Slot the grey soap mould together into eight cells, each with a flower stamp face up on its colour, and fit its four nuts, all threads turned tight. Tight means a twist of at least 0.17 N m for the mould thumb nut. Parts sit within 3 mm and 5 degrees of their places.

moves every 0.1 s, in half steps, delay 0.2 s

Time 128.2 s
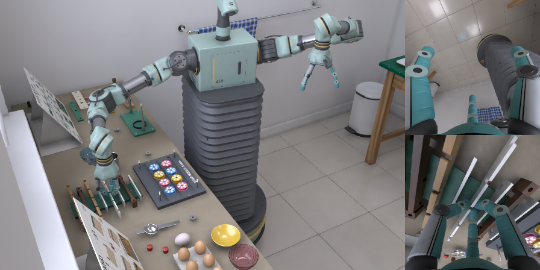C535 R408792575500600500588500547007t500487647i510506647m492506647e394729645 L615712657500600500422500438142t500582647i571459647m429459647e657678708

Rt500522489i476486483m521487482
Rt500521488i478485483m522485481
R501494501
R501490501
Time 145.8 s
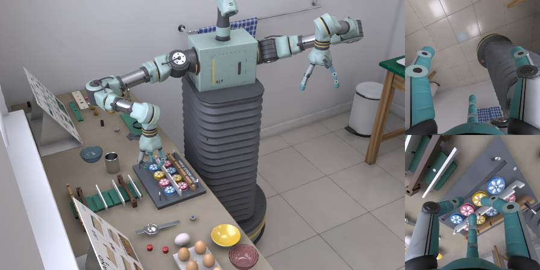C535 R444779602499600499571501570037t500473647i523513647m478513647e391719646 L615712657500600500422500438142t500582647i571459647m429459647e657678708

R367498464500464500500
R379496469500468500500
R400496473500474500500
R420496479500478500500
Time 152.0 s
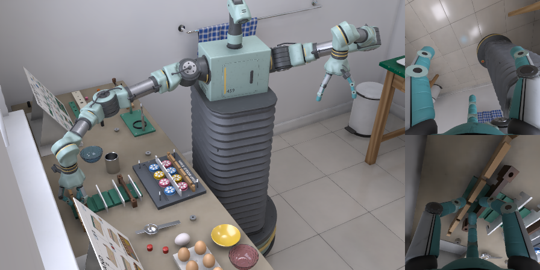C535 R379789559500600500588500547029t500478647i520511647m481511647e403720625 L626712636500600500421500438142t500582647i571459647m429459647e669678686

R499500501500500500500t500505500i495497500m505498500
Rt500505500i495497500m505497500
Rt500505500i495497500m505497500
Rt500499500i499500500m505497500
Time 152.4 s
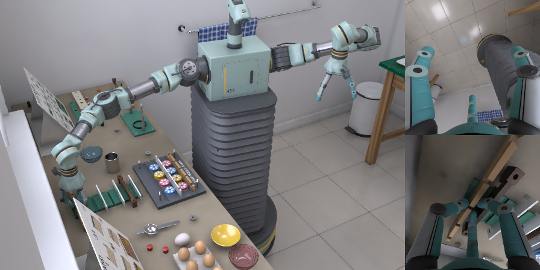C535 R379792559500600500588500547017t500483647i514508647m486509647e404721625 L626712636500600500421500438142t500582647i571459647m429459647e669678686

Rt500499499m505496499
Ri501500499m506496499
Rt500506498i495496497m504497497
Rt500514494i486491492m511492492
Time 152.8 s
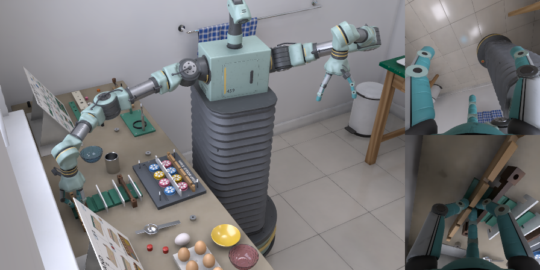C535 R379792559500600500588500547013t500483647i512508647m490507647e404722624 L626712636500600500421500438142t500582647i571459647m429459647e669678686

Rt500520490i478487486m518488486
Rt500521488i479486485m519486484
R501490501i483487487
R503480503m518486486
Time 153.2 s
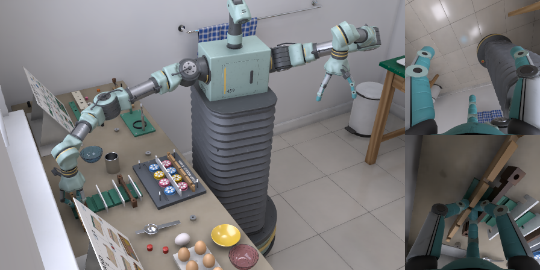C535 R379792559500600500588500547005t500485647i506506645m494506645e404722624 L626712636500600500421500438142t500582647i571459647m429459647e669678686

R503460503t500520489
R503438506
R510414507i484486487m517485486
R518398513
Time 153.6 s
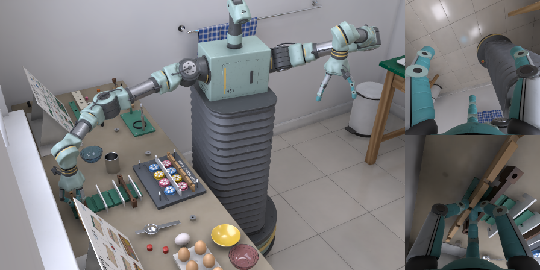C535 R379789559500600500588500547004t500486646i506505644m495505645e404721625 L626712636500600500421500438142t500582647i571459647m429459647e669678687

R546402525
R572418542
R606444559499500501500i485486487m516484486
R625466571
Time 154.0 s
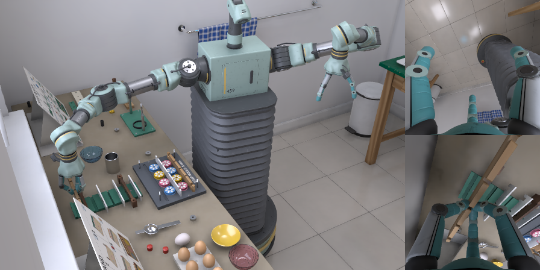C535 R382774561500600500588501547004t500485646i506505644m495505645e401714629 L626712636500600500422500438142t500582647i571459647m429459647e669678687

R639484580499500501500
R646494582i486485488m515484487
R649498582500500500500e492482530
R649500582500500500500e495498515
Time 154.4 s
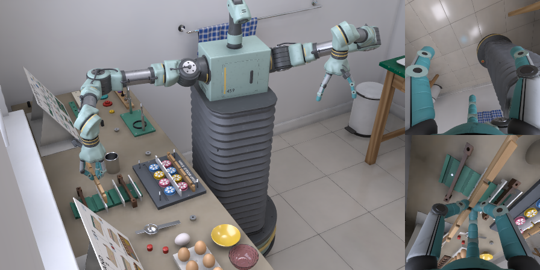C535 R402766571498600499588503547004t500485646i506505644m495505645e395703642 L626712636500600500422500438142t500582647i571459647m429459647e669678686

R648506580
R644512579500500500500
R628530571500500500500
R609548559t500521488m514483487
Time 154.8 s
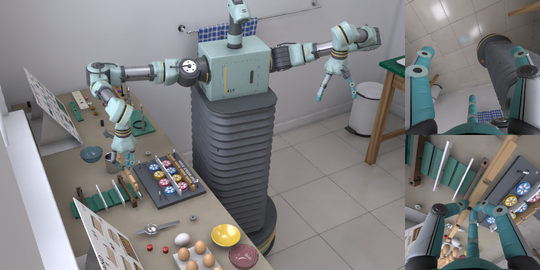C535 R428766586496600498588504547004t500485646i506505644m495505645e394700647 L626712636500600500422500438142t500582647i571459647m429459647e669678686

R575566542500500500500
R547572527
R521564513i487485488
R508548506
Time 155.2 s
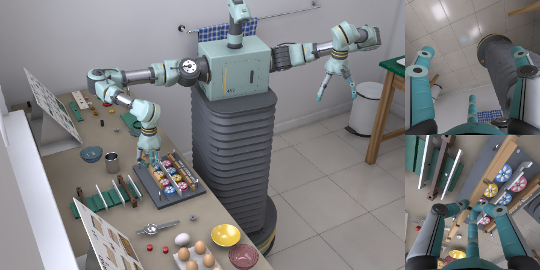C535 R448774596496600498588505547004t500485646i506505644m495505645e395705640 L627713636500600500421500438142t500582647i571459647m429459647e669678686

R501526504m513483488
hold
Ri488484489
hold
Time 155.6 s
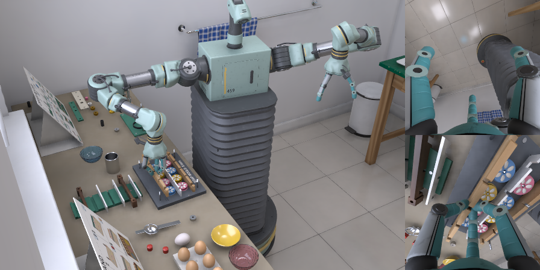C535 R451784598496600498588504547004t500485646i506505644m495505645e396709638 L626712636500600500421500438142t500582647i571459647m429459647e669678686

hold
hold
Ri489485489m512483488
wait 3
Ri490484490m511482489
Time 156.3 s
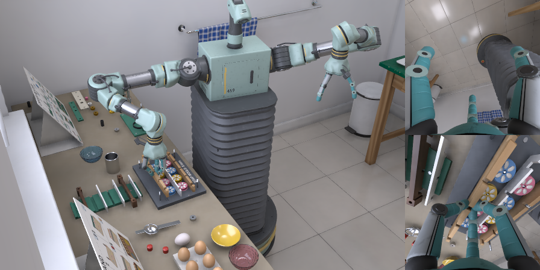C535 R451784598496600498588504547004t500485647i506504644m494504645e396709638 L626712636500600500422500438142t500582647i571459647m429459647e669678686

R500498500
hold
Rt499523487m510483489
R500498503
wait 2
R501510504496502507500
R501520507493504513500
R503528509491502514500t499523487i491484490
